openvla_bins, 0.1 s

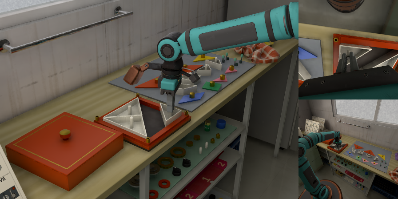R 75 28 1352, -1 89 46, -29 44 -85, 11. Base. Camera 1507, 1 -89 -46

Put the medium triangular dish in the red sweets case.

127 130 128 128 128 128 0 128 128 128
